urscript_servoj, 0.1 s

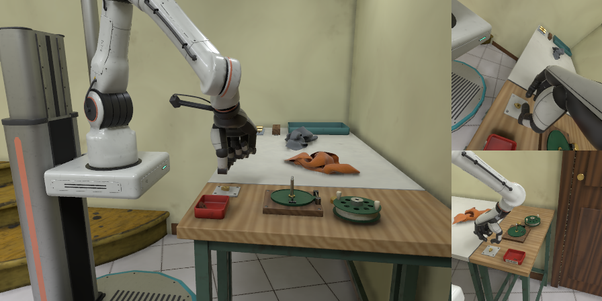R joints 30 13 120 13 82 -158, 437 -87 57, 0 0 -100, 9 100 0, 7, tips 24 46 154, 25 87 157, 9 62 105, -14 57 94, -30 55 84. Torso joints 443. Base. Camera 564 -911 310, -15 96 -22, 99 15 -2
servoj([0.5201, 0.2255, 2.0935, 0.2186, 1.4238, -2.7573])
rq_move(243)
set_thumb([0.024, 0.046, 0.154])
set_index([0.025, 0.087, 0.157])
set_middle([0.009, 0.062, 0.105])
set_ring([-0.014, 0.057, 0.094])
set_little([-0.030, 0.055, 0.084])
set_torso([0.443])
set_base([0.000, 0.000, 0.0000])

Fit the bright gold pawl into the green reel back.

servoj([0.5224, 0.2363, 2.1018, 0.2394, 1.3967, -2.7494])
rq_move(237)
set_thumb([0.024, 0.044, 0.154])
set_index([0.024, 0.089, 0.157])
set_middle([0.008, 0.062, 0.105])
set_little([-0.030, 0.056, 0.084])
